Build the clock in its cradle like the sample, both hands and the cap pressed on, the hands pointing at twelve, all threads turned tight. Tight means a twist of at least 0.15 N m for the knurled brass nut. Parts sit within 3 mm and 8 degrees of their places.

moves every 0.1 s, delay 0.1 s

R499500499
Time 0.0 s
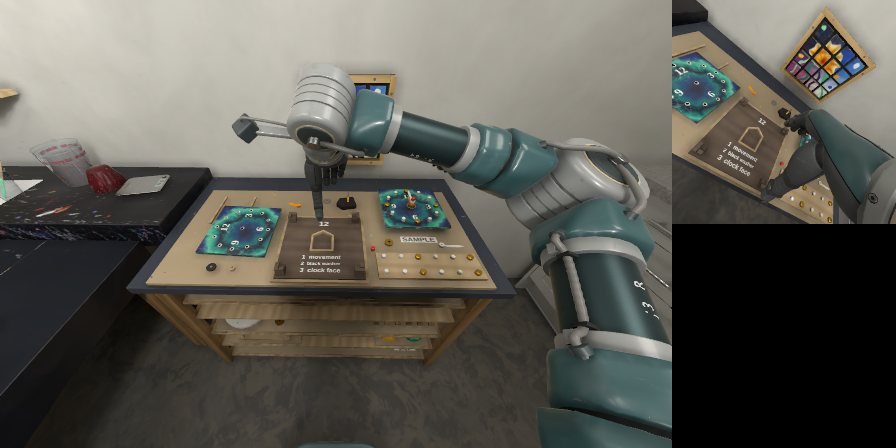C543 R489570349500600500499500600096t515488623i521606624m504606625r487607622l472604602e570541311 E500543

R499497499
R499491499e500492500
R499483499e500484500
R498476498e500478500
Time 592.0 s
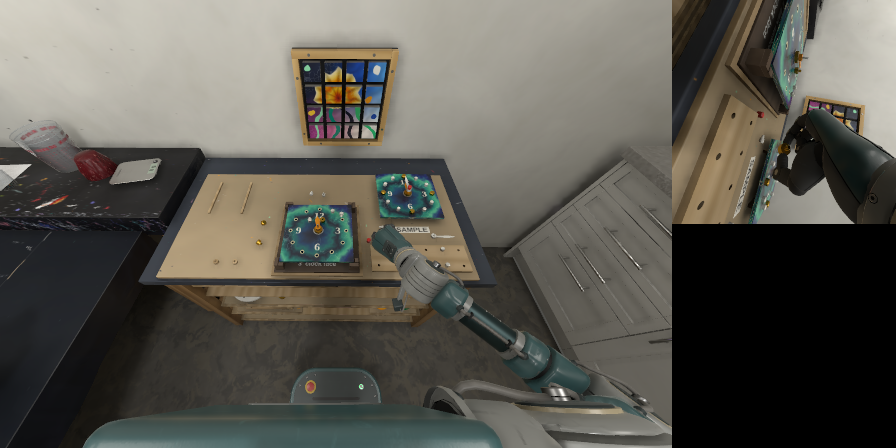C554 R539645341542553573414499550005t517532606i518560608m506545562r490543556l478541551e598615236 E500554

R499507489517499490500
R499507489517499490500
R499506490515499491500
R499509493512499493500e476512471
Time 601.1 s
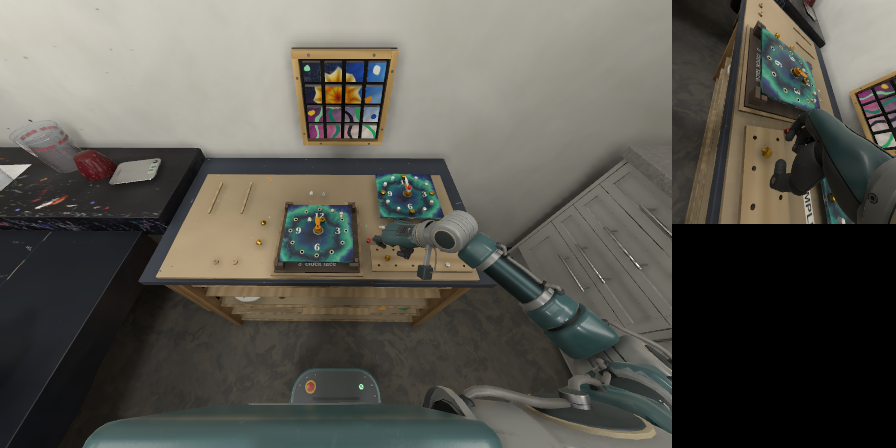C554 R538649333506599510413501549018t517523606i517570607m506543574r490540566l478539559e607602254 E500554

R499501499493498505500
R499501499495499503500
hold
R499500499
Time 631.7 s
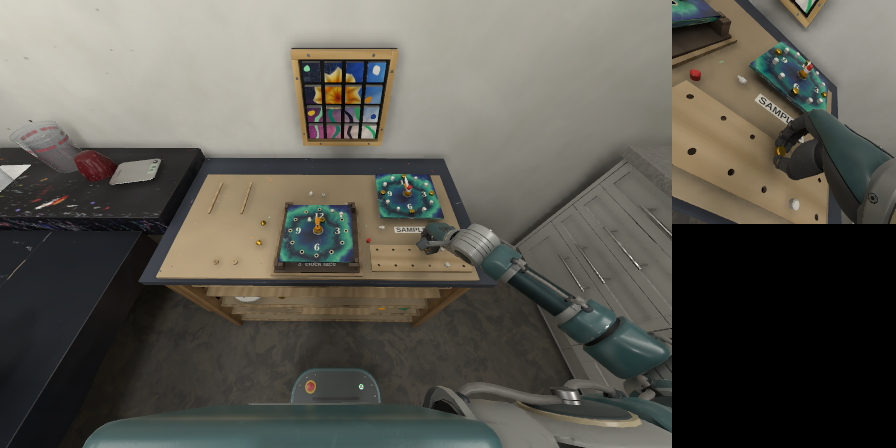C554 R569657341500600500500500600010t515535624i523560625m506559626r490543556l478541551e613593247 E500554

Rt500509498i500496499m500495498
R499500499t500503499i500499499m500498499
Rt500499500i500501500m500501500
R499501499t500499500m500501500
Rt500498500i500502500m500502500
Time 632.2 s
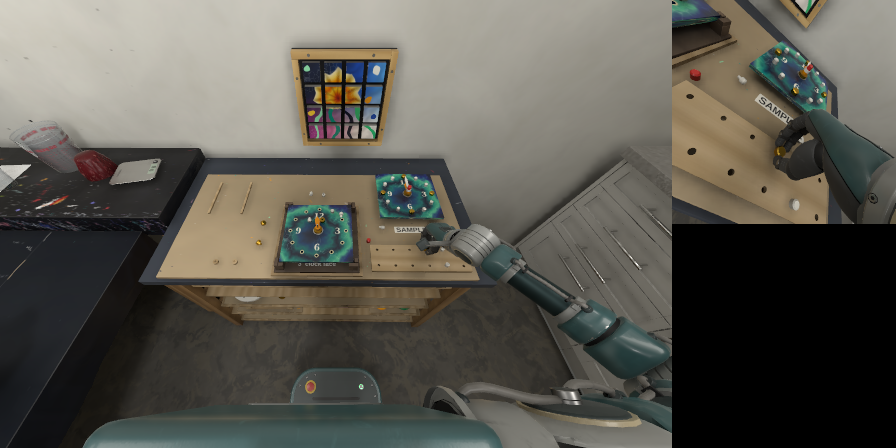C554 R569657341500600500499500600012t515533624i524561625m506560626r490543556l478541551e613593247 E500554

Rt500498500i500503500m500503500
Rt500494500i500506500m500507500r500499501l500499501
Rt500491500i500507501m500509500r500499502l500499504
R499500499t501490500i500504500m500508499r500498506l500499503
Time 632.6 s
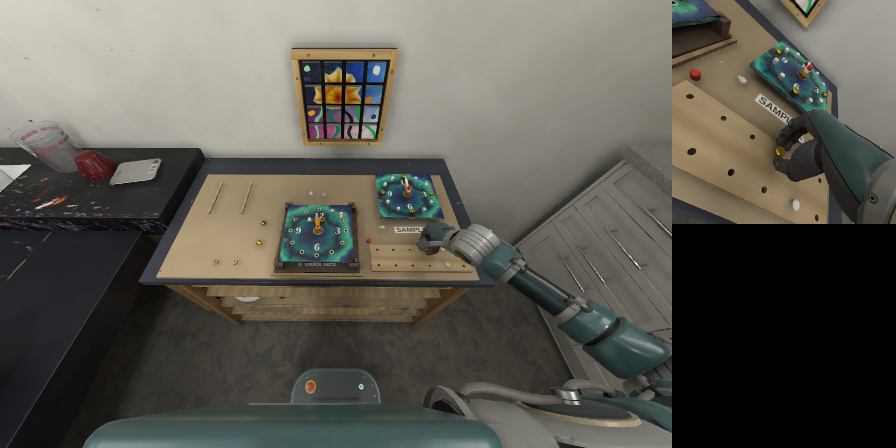C554 R569657341500600500500500600019t514531624i524566625m506565626r490542556l478541552e613594247 E500554

R499497499t501491500i500501500m501506499r500499504l501499506
R499492499m501500500r500499507l501499504
R499488499t500498500m500498500l501499504
R497487500t500503500r500499503
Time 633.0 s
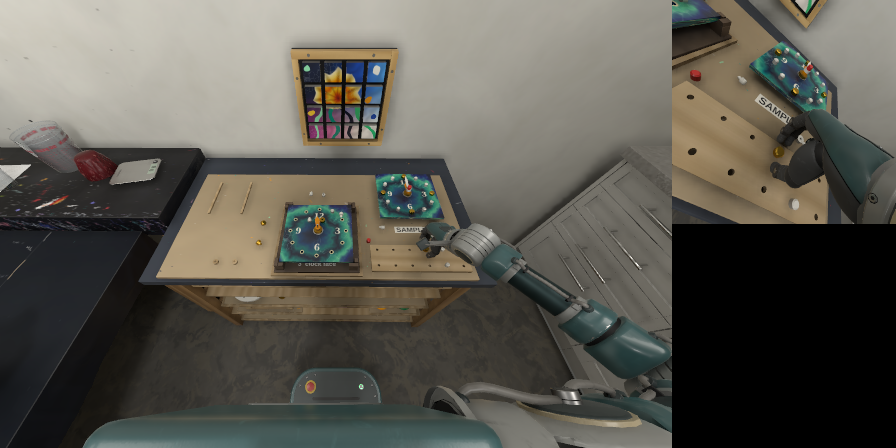C554 R569656341500600500499500600033t515522624i524569625m507571625r490541562l478539558e613593247 E500554

R490489504m500498500r500500501e499500507
R480492508r500500501
R468494513
R459493516500501500500
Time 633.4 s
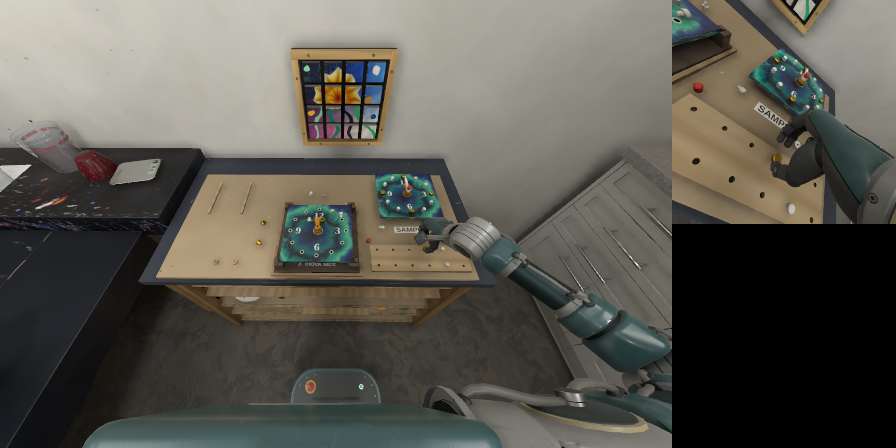C554 R564652343500600500500500600029t515525624i524569625m506568625r490540566l479539560e610596252 E500554

R449490521
R442489524
R437488526
R436488527
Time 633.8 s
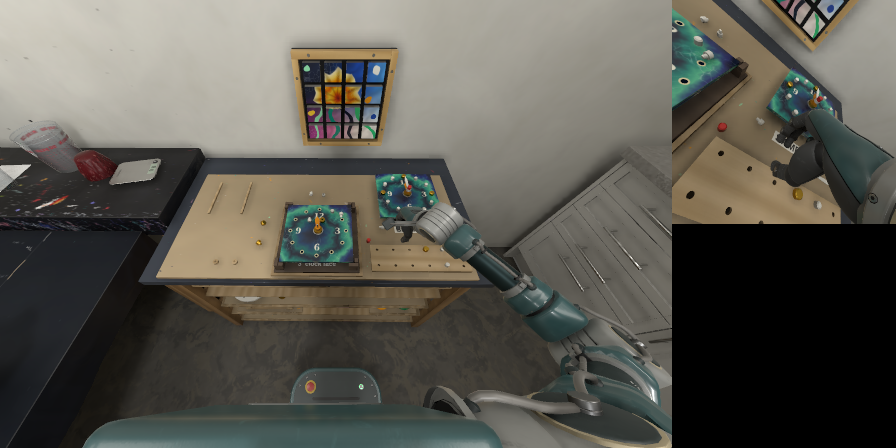C554 R543648353500600500500500600029t515525624i524569625m507568625r490540566l479539560e595610268 E500554

R435488527e451514546
R436488526
R439489525
R443491524
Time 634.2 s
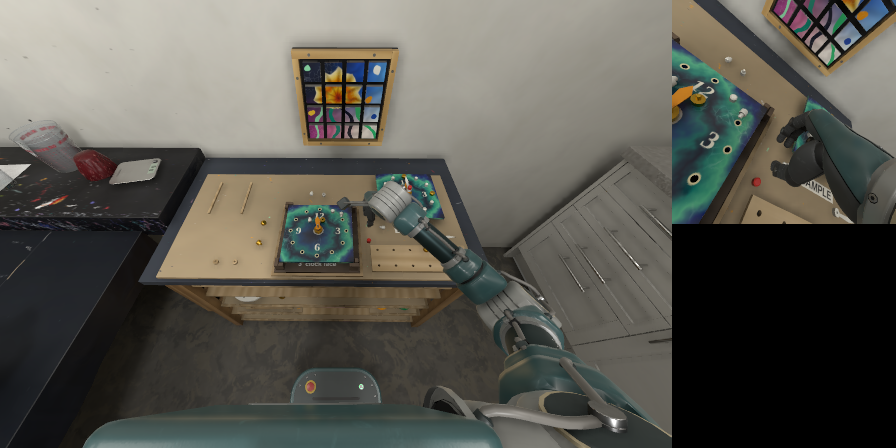C554 R517643364501600500500500600028t515525624i524569625m507568625r490540566l479539560e574614285 E500554

R451497520
R460502516
R471504511
R481503507
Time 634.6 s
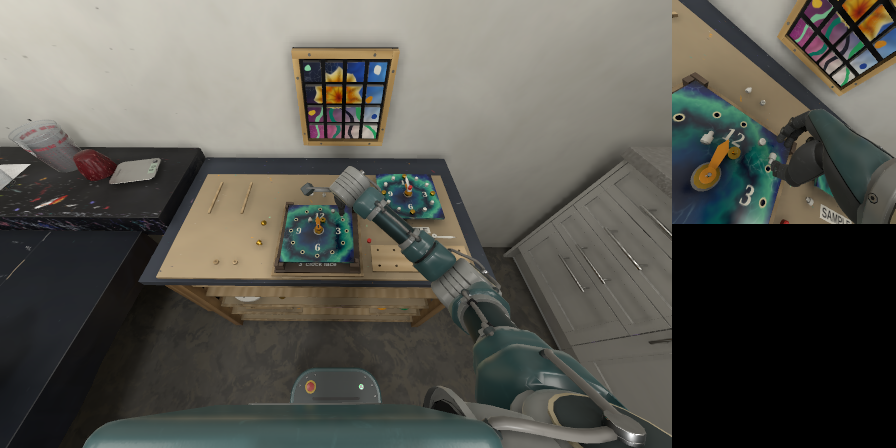C554 R498642372501600500500500600028t516525624i524569625m507568625r490540566l479539560e559614294 E500554

R490502503
hold
hold
hold
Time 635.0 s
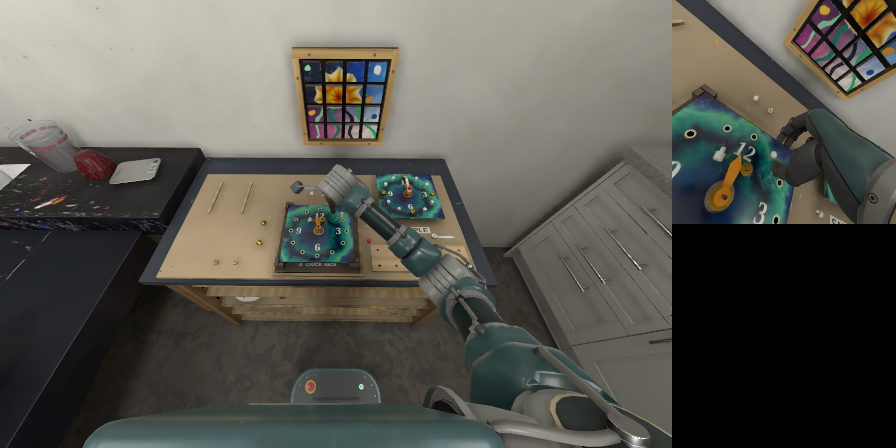C554 R494643373501600500500500600028t516525624i524569625m507568625r490540566l479539560e556614295 E500554

hold
R499500499t499501500i500498500m500498500
R498502499t499503500i500496500m500496500
R497504498
R497504497t500503500
R498504498t501503500i500499500m500499500
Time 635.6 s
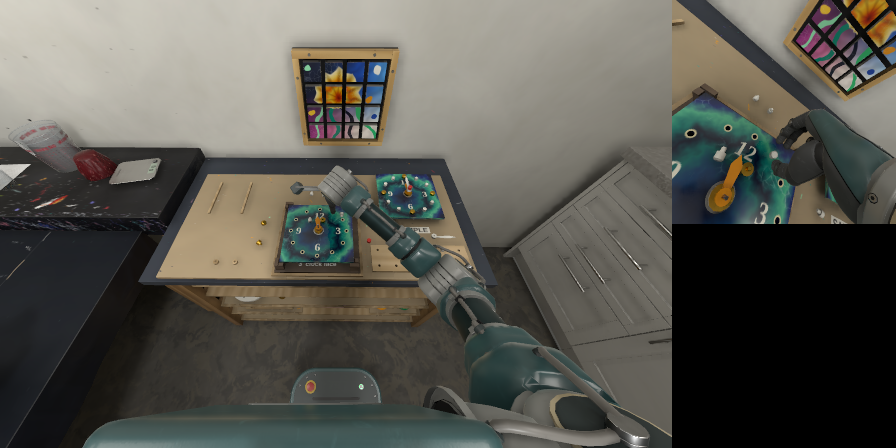C554 R494644373501600500500500600022t515527624i524565625m507565625r490540566l479539560e556614294 E500554

R499504499t500500501
R499505499t500501500i500499500m500499500
R499505499t501507498i499496499m500496499r500500498l500501498
R499504499t500501500i500500501m500501500r499500500l500501500e502499501
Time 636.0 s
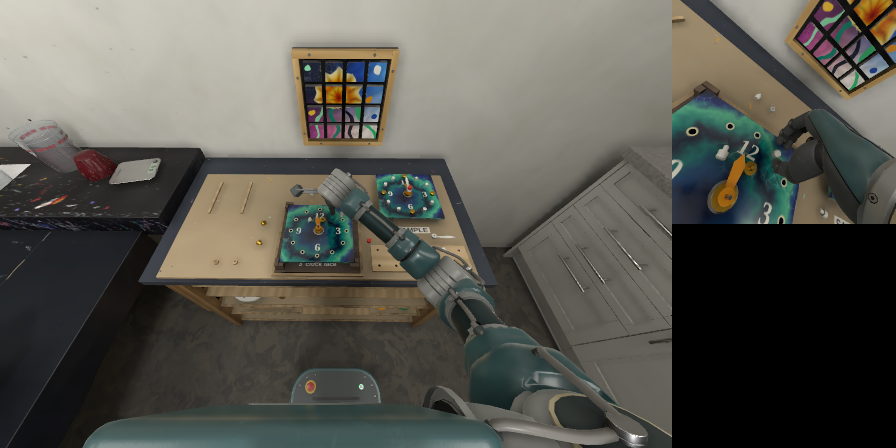C554 R494646373501600500500500600019t515529624i524564625m506563625r490540566l479539560e556615294 E500554

R499503499i500501501r500500501l500500501e502498501
R500502499r500500501
R500502499
R499502499
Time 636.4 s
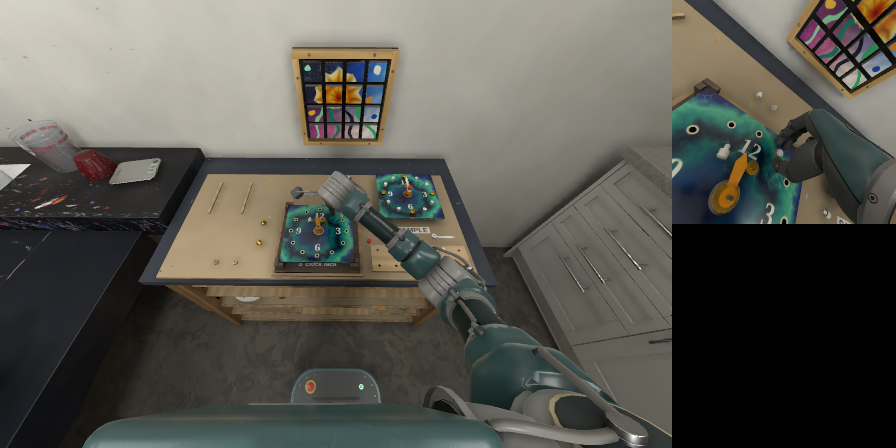C554 R494648373501600500500500600019t515530624i523564626m507565625r490540566l478539560e556614294 E500554

R499502499
hold
R499499499
Ri500500499
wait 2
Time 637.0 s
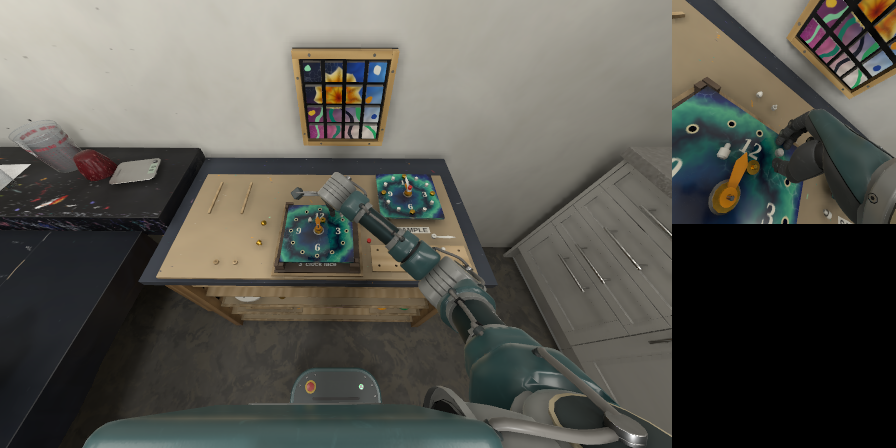C554 R494648373501600500500500600020t515529624i523564625m507565625r490540566l478539560e556615294 E500554

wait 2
Rt500505500i500497500m500495500
hold
Rt500505500i500497500m500495500
Rt500505500i500497500m500495500
Rt500505500i500497500m500495500
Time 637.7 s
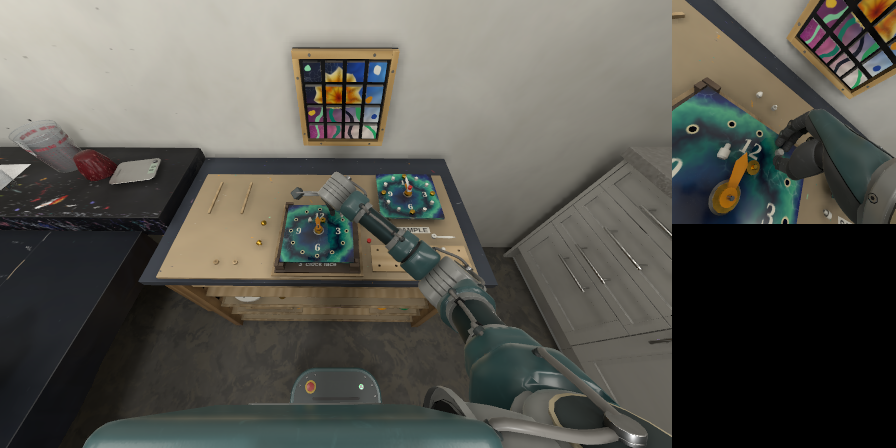C554 R494648373501600500500500600011t515534624i523561625m507560625r490540566l478539560e556615294 E500554

Rt500500499i500496501m499500500
Rt500499499i500496500m500501499
Ri500495500
Rt500501500i500498500m500499500
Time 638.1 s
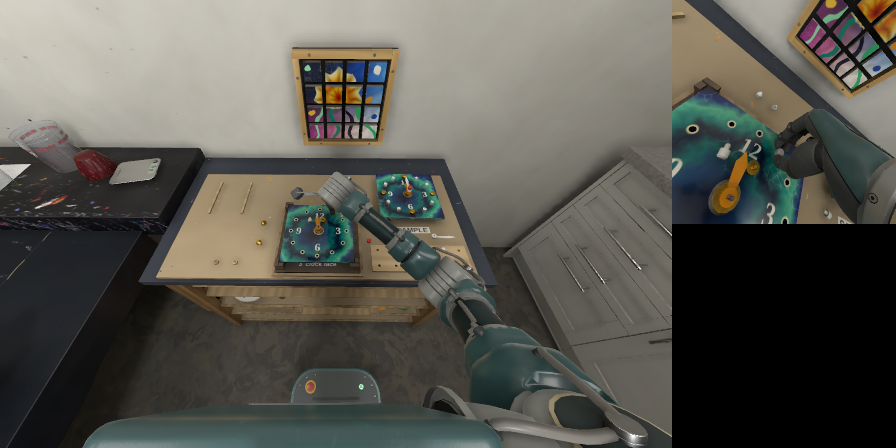C554 R494648373501600500500500600008t515535624i524557626m506559625r490540566l478539560e556615294 E500554

Rt501507498i500498499m500497499r500500499l501500499
Rt501510498i499498499m500496499r500500497l501500497
Ri499497498
Rt501509497i499496498m499495498r500500497l501500497
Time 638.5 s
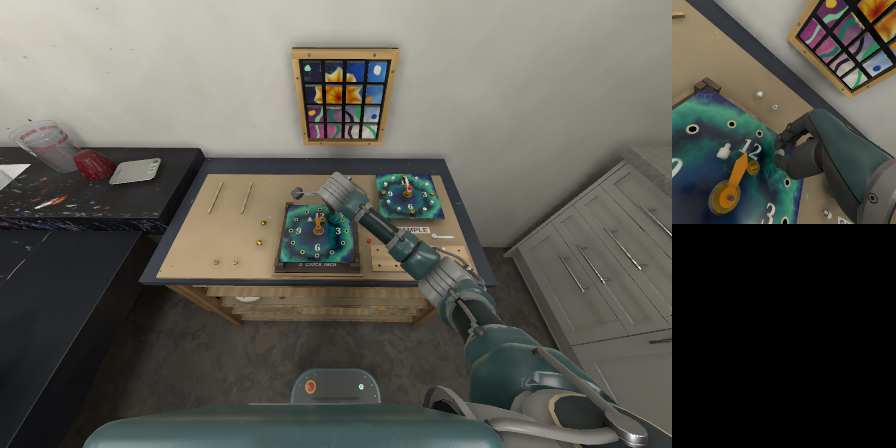C554 R494648373501600500500500600005t515537624i524555625m507558625r490540564l479539558e556615294 E500554

Rt501510496i499495498m499494497r500500497l501500497
R499499499m500493497r500500497
R499497499t501511496m500493497r500500497l500500498
R499493499i499495498r500501497l500500498
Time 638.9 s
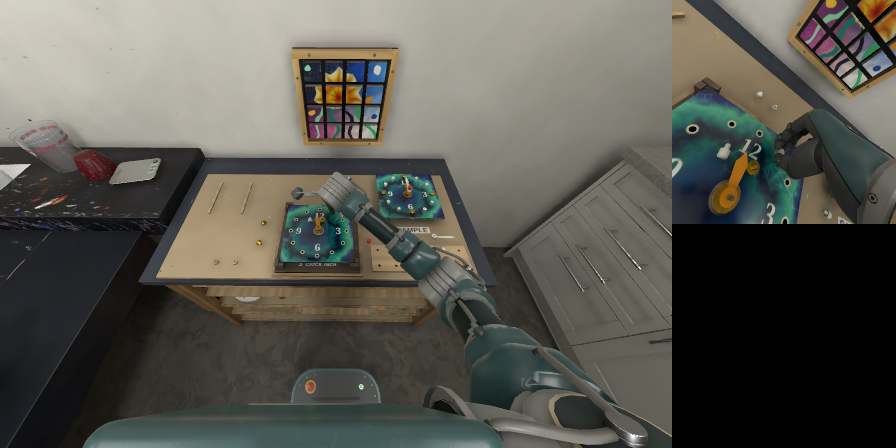C554 R494648373501600500500500600004t515537624i523555625m506558625r490540561l479539555e556615294 E500554

R499489499l500500498
R503486497r500501498l500501498
R509486493t500512496r500501498
R518488488m500493497l500501499
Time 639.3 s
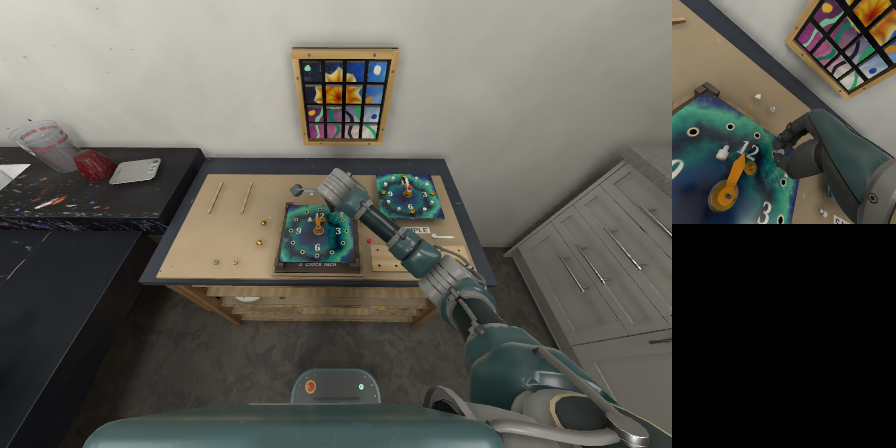C554 R495644372500600500500500600004t515537624i524554625m506558625r490541558l479540552e558614294 E500554

R527491482m500492497r499501499l500501499
R536495476r499501499
R545503470r500501499l500501499
R550509467t501514495i499494498m499491496r500501499
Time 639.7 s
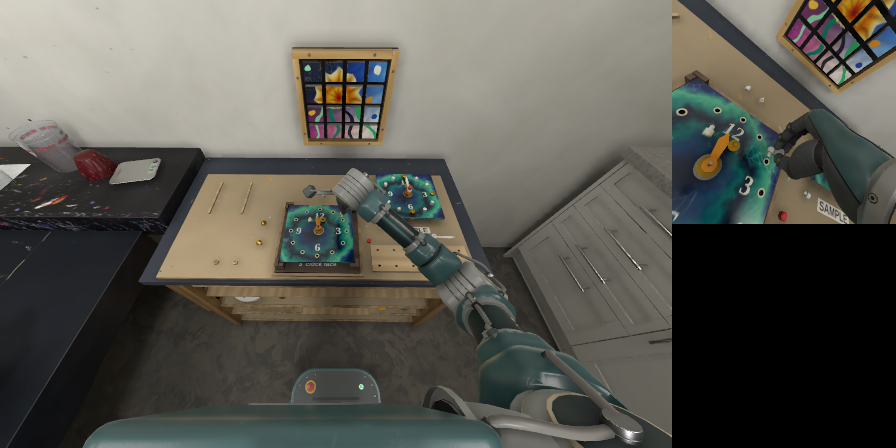C554 R505641366500600500500500600004t515537624i524554625m507558625r490542556l478541551e567615289 E500554

R553511465t501515495e552496459
R554511465499501500500e553489457
R555511464t500510497i499497499m500493497
R554511464
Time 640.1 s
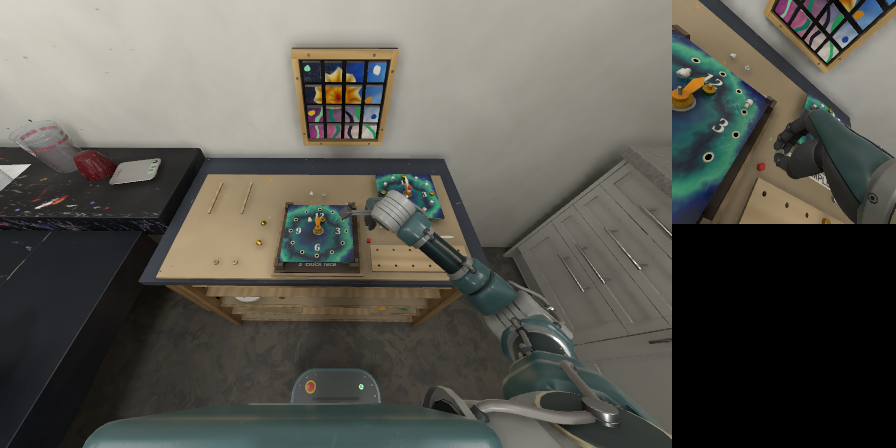C554 R527645353500600500501500600003t515538624i524554625m506558625r490543556l478542551e588613273 E500554

R554510464500500500500
R553510466
R549510468
R543509472
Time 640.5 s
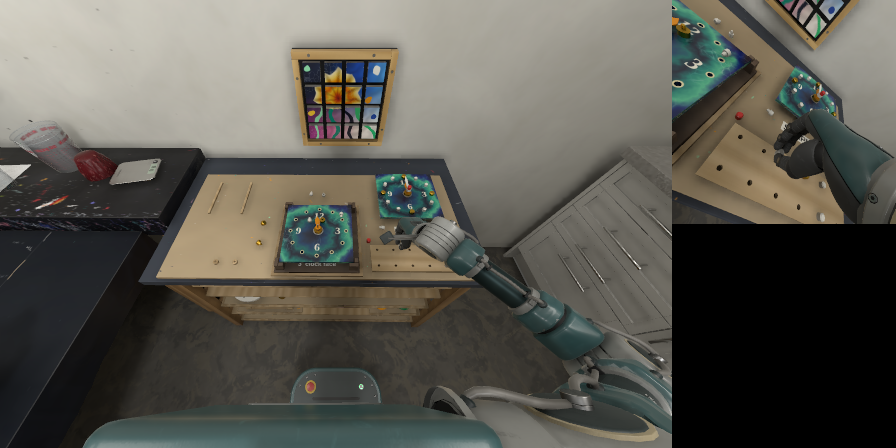C554 R552650337500600500501500600004t515537624i524554625m507558625r490543556l478542551e610598249 E500554

R536508476
R528506481
R519505487
R511503492
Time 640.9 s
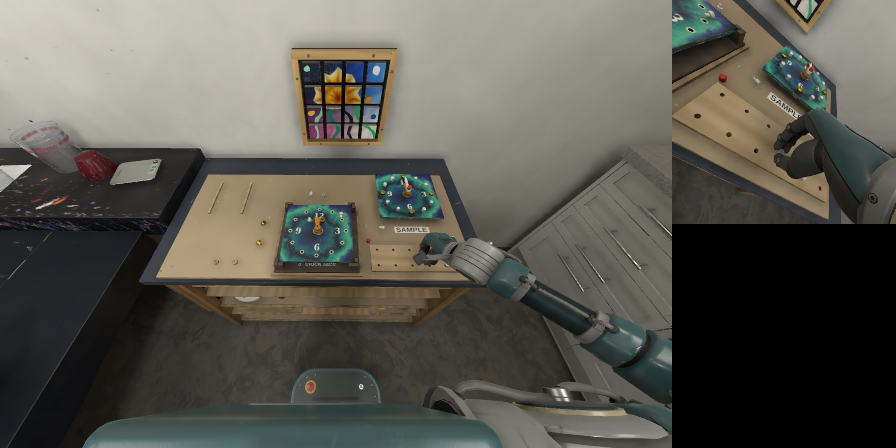C554 R565653329500600500501500600004t515537624i524554625m507558625r490543556l478542551e617586241 E500554

hold
R501500498
hold
hold
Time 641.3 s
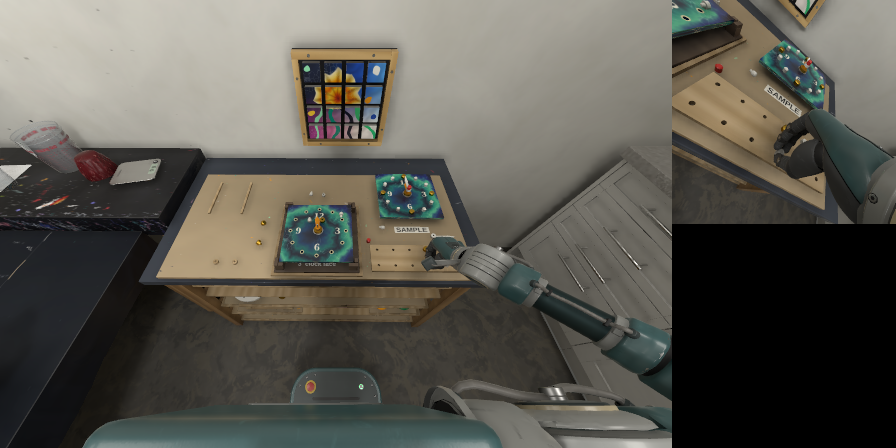C554 R568654327500600500501500600004t515537624i524554625m507558625r490543556l478542551e619582240 E500554

hold
R500500501
R500501503
R500504503t501510497i499498500m499492496
R500505501
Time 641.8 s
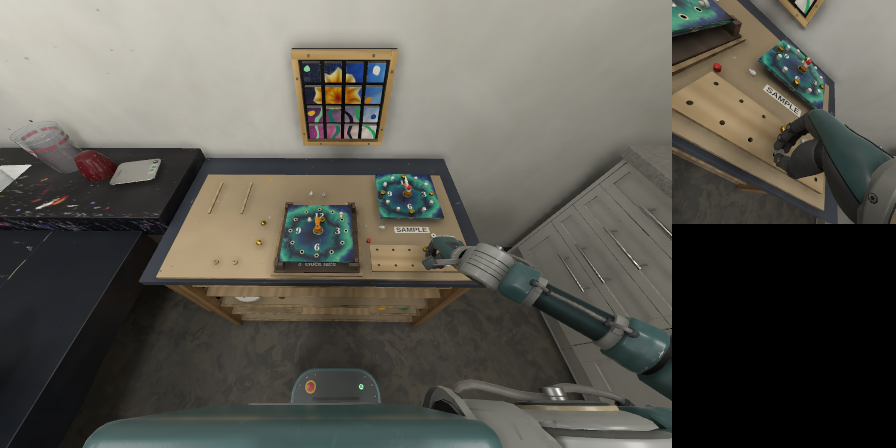C554 R569654328500600500501500600004t515537624i524554625m507558625r490543556l478542551e618583240 E500554

R500505499
R499505498t500511496i499497498
R499506499t500513495i499496498m500492496
R500507499t501515495i499495498
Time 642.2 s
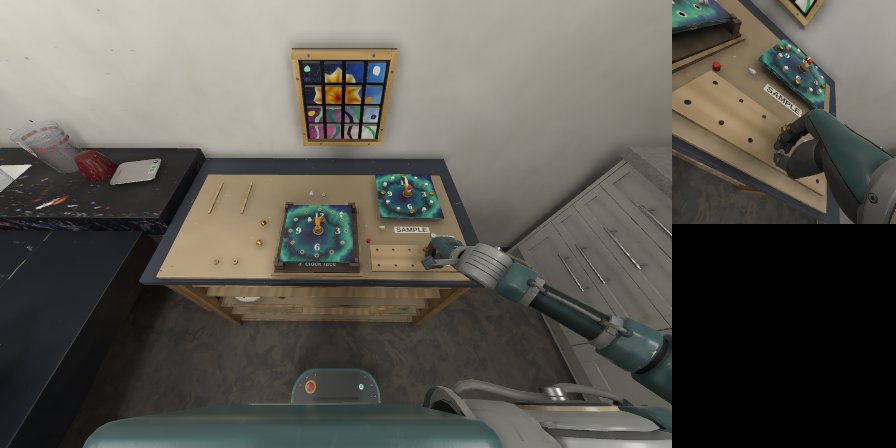C554 R569656328500600501501499600003t516537624i523554625m506557624r490543556l478542551e618584241 E500554

Rt501516494m499491496
hold
R499506498499500500500t500516494
hold
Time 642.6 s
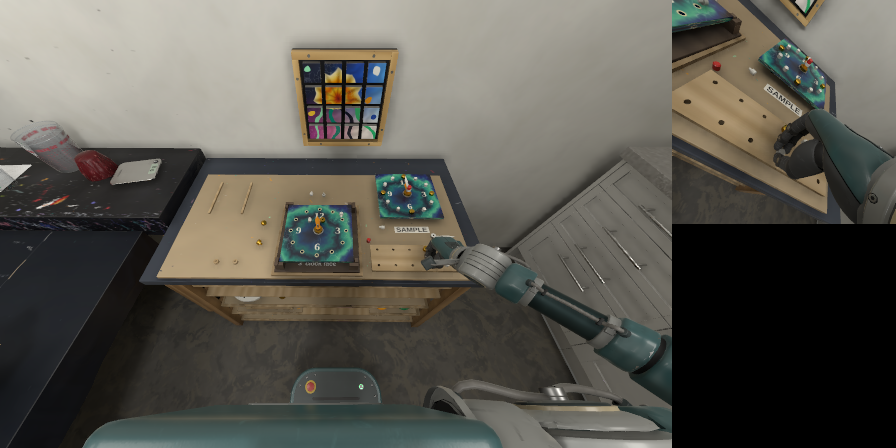C554 R569656329500600501501499600002t516538624i524554625m505556624r490543556l478542551e618584241 E500554

hold
R500503499
R500501499
R500499499
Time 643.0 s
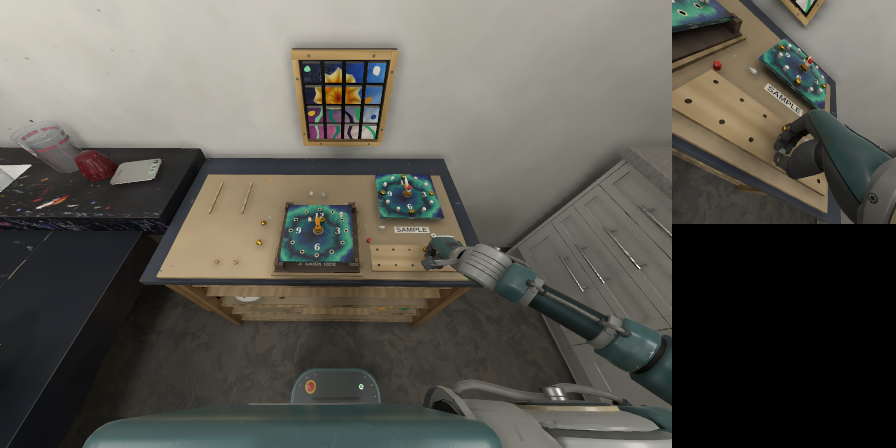C554 R569656328500600500501500600002t516538623i524554625m505556624r490543556l478542551e618584240 E500554

R499497499
R499496499t499514495
R498494499t498509497i499497499m501493497
R499497499
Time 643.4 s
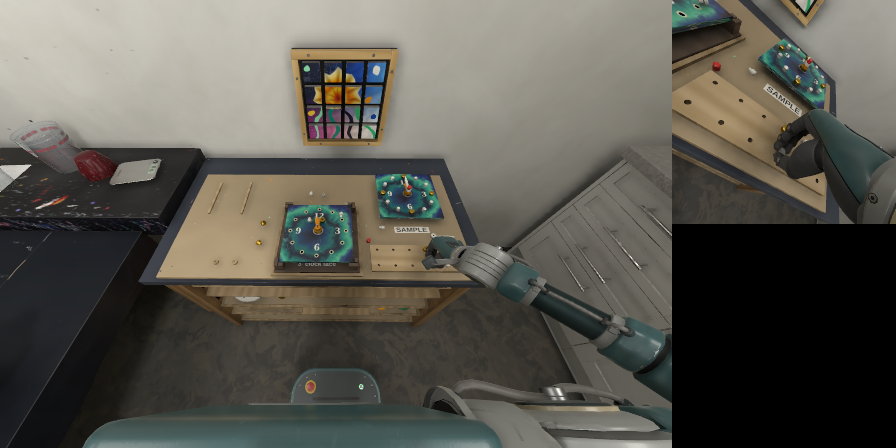C554 R569655328500600500501500600003t516538623i524554625m505557625r490543556l478542551e618582240 E500554

hold
Rm500493497
R499500499
hold
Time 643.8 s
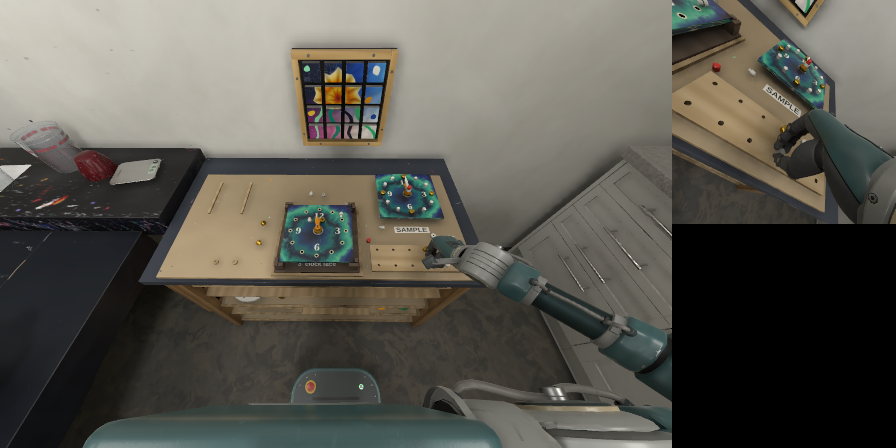C554 R569655328500600500501500600003t515537624i524554625m506557625r490543556l478542551e618582240 E500554

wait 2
R498500499
R498501498
R498502498
R499503499
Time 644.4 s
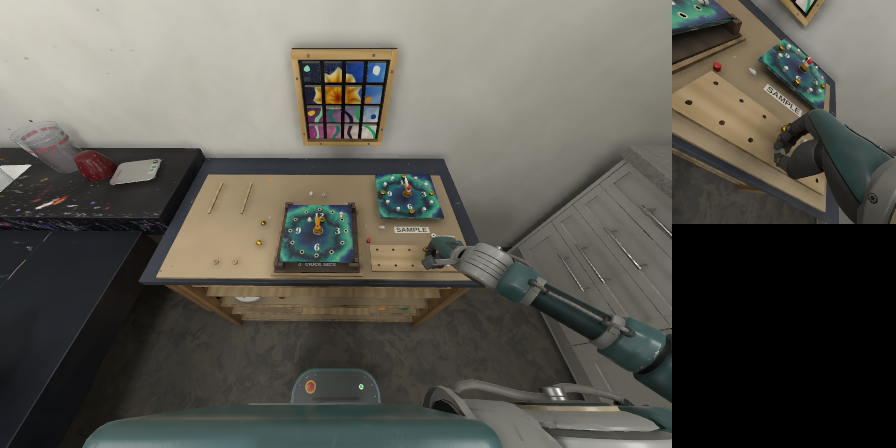C554 R569655328500600500501500600003t515537624i524554625m506557625r490543556l478542551e618583240 E500554

R499504499
R499504499
R499504499
R499503500
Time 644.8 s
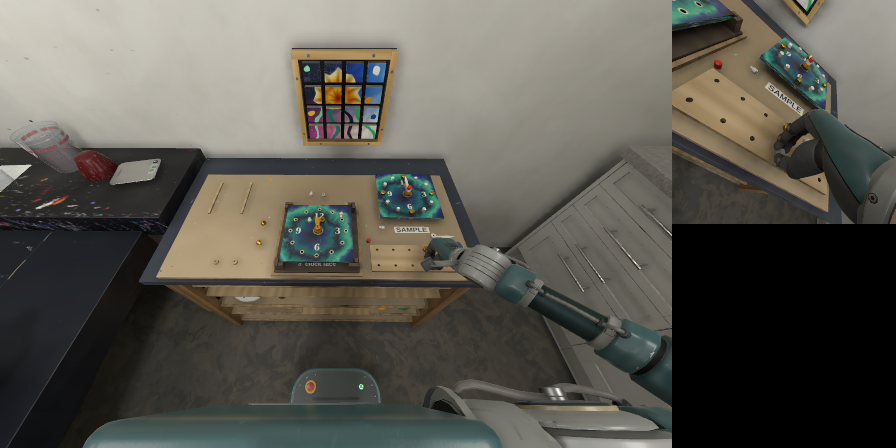C554 R569657328500600500501500600003t515537624i524554625m506558625r490543556l478542551e618584240 E500554

hold
R499500500
Rt499512496m499492496
Rt499510497i500499499
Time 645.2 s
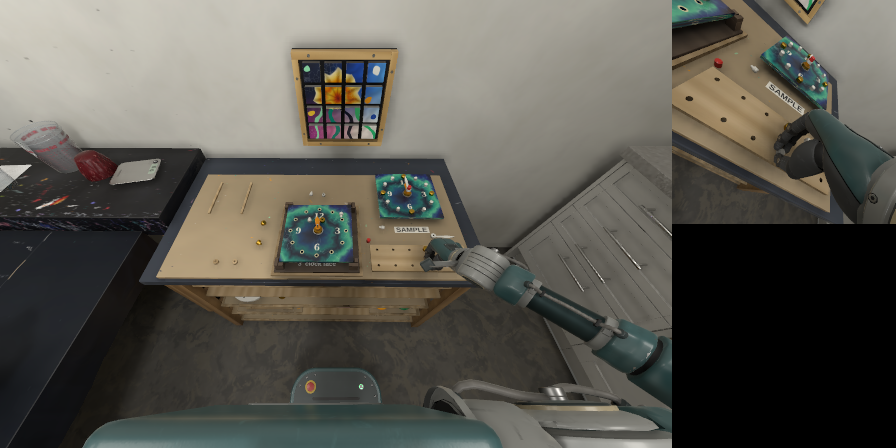C554 R569657328500600500501500600003t515537624i524554625m506557625r490543556l478542551e618585240 E500554

Rt499512496i499498499
Rt499513495i499497499m500491495
Rt500511496m500493496
Rt500504499i500499500m500498499
R499501500t500499500i500501500m500501500
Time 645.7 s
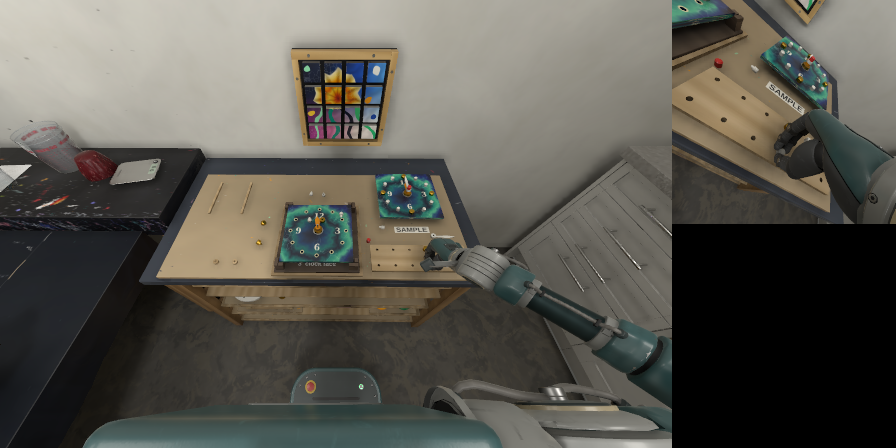C554 R569657328500600500501500600003t515537624i523554625m506557624r490543556l478542551e618585240 E500554

Rt500498500i500502500m500501500
Rt500498500i500503500m500502500
Rt500498500i500503500m500502500
Rt500494500i500508500m500506500r500499502l500499501
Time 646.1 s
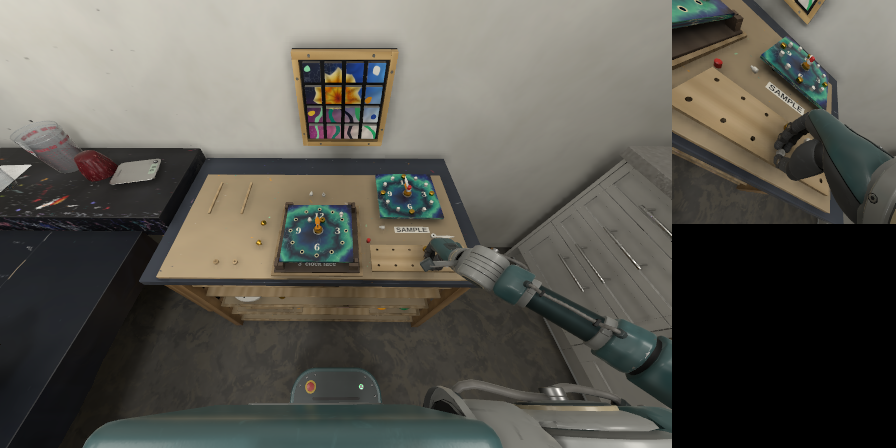C554 R569657328500600500501500600007t515535624i524556625m506559625r490543556l478542551e618585240 E500554

Rt500488500i500511500m500508500l501497503
Rt500487501i500511501r500500505l500499504
R499497498t500488501i500509501r500499504l501499503
R499493499t500498501i501508501m500503501r500497504l501500505
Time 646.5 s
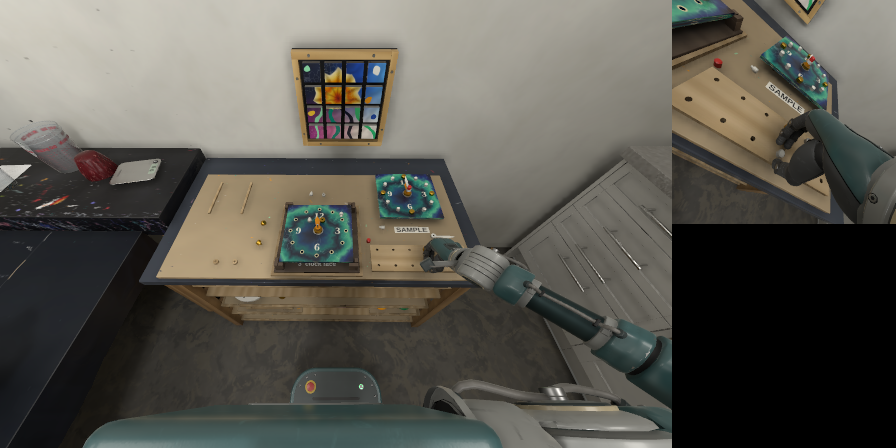C554 R569658328500600500501500600027t515524624i523565625m506567625r490542560l478540554e618584240 E500554

R499489499t500502500i500503500r500499505
R499488499t500504500i500499500l500500504
R499490499i500497500r500500502l500500502
R499493499r500500501
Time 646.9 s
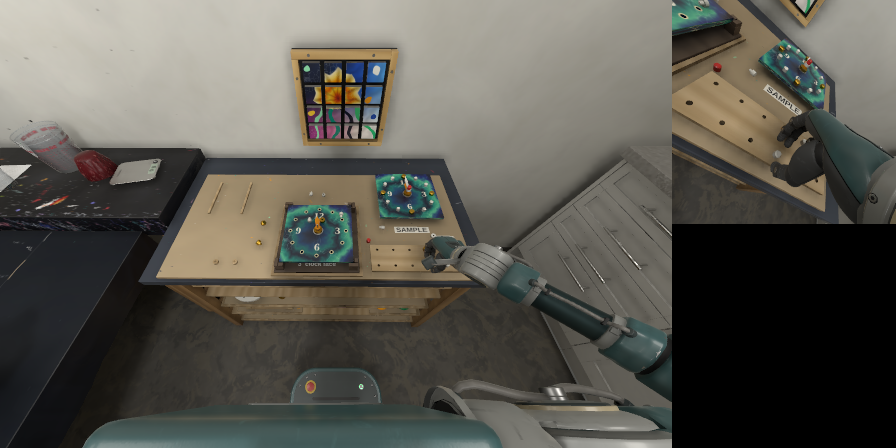C554 R569654328500600500501500600031t515524624i524571625m506569625r490540565l479539558e618582240 E500554

Rr500500501
hold
hold
R499499500t500499500i500502500m500499500
Rt500491502i499511502m500491494
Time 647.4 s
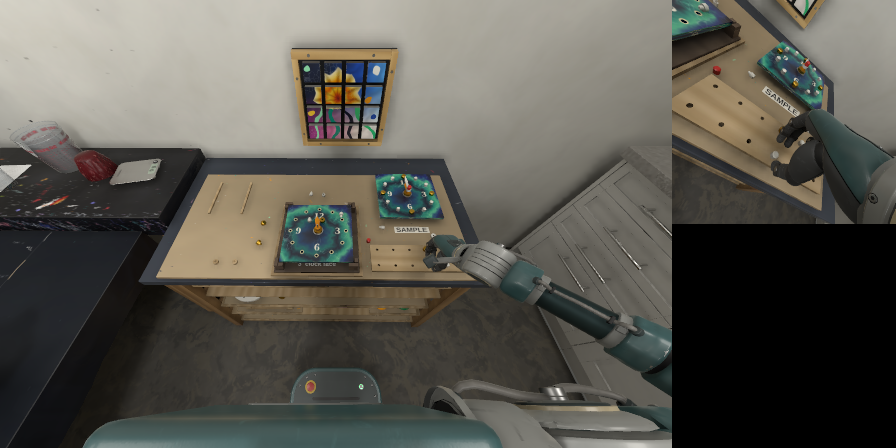C554 R569652328500600500501500600029t515525624i524568625m506569625r490540566l479539559e619581240 E500554

Rt500478502i497524502m499478477
Rt500469499i495528499m500477462
Rt500473497i494524496m499489462
Rm501497475
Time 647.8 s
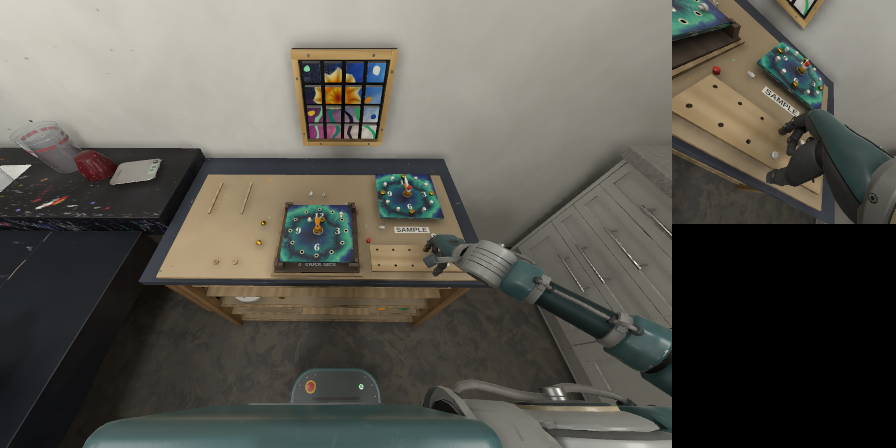C554 R569652328500600500501500600050t515504626i521592627m505547601r490540566l479539559e619581240 E500554

Ri496506498m501498491
Rm501499495
Ri499500500
hold
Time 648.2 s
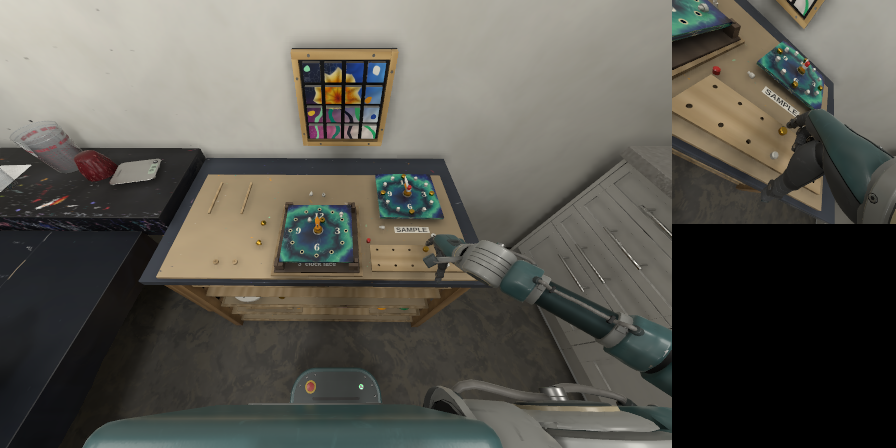C554 R569652328500600500501500600071t515488623i515606624m506543575r490540566l479539559e619581240 E500554

R495499501500497500500t500510502i500495502
R489498505500492500500t501515501i500489501
R482497510500488500500t500514498i500489501
R478496513500485500500t500510494i500489497
